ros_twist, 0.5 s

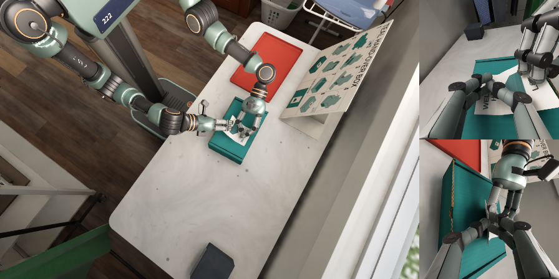R 567 -78 129, 62 56 -55, 66 -1 75, 0, tips 0 -8 145, 12 5 147, -12 5 146. L 632 -70 104, 17 -86 -48, -97 -7 -21, 0, tips 0 3 144, 12 -2 146, -12 -3 145. Base. Camera 676 -323 853, -18 21 -96, 84 55 -4

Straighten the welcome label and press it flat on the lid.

right_twist: {linear: {x: 0.004, y: 0.000, z: 0.007}, angular: {x: 0.00, y: 0.00, z: 0.00}}
right_gripper: {position: 0.014}
right_thumb: {thumb_x: 0.000, thumb_y: -0.021, thumb_z: 0.002}
right_index: {index_x: 0.000, index_y: 0.023, index_z: 0.002}
right_middle: {middle_x: 0.000, middle_y: 0.020, middle_z: 0.003}
left_twist: {linear: {x: 0.000, y: 0.000, z: 0.000}, angular: {x: 0.00, y: 0.00, z: 0.00}}
left_gripper: {position: 0.000}
left_thumb: {thumb_x: 0.000, thumb_y: -0.002, thumb_z: -0.002}
left_index: {index_x: 0.000, index_y: 0.000, index_z: 0.000}
left_middle: {middle_x: 0.000, middle_y: 0.002, middle_z: -0.001}
cmd_vel: {linear: {x: 0.000, y: 0.000}, angular: {z: 0.000}}
